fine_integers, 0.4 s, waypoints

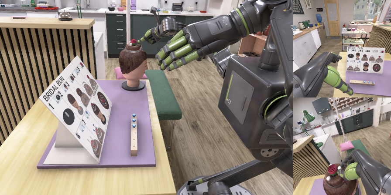R 442 -498 1031, 77 -23 -60, -28 -96 0, 1, tips 15 36 125, 16 59 125, 6 44 67, -10 42 59, -21 40 54. L 357 148 1140, 30 -52 -80, -92 -37 -10, 96, tips 15 12 123, 21 -106 124, 4 -106 125, -13 -107 122, -28 -104 102. Base. Camera 471 631 1285, -6 -88 -47, -100 5 3
44189,-49767,103098,26702,-3844,13406,58,1482,3561,12474,1589,5871,12497,643,4369,6665,-1019,4200,5903,-2144,4047,5370,35677,14837,113976,22487,-15735,8395,9600,1502,1198,12309,2111,-10566,12424,397,-10619,12530,-1256,-10690,12154,-2815,-10437,10222,0,0,0

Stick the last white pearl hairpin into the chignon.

44166,-49852,102232,26713,-3856,13390,44,1489,4167,12278,1664,5335,12326,633,4354,6721,-1029,4221,5869,-2106,4044,5372,35688,14813,113977,22480,-15726,8399,9600,1500,1195,12310,2112,-10563,12425,397,-10616,12531,-1257,-10692,12153,-2816,-10435,10223,2,-3,0
